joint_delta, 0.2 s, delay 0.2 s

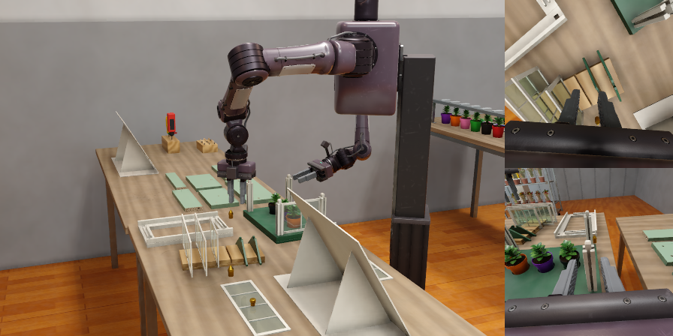R joints 5 68 -98 89 64 24 57, 294 -277 128, 78 56 -26, 59 -81 0, 34. L joints 90 37 -122 104 -58 -7 58, 418 167 176, 0 0 -100, -99 11 0, 26. Torso joints 921. Base. Camera -29 1832 732, 22 -94 -26, -97 -23 -1

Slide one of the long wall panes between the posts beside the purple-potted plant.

L480522520367496554535500 B500500500
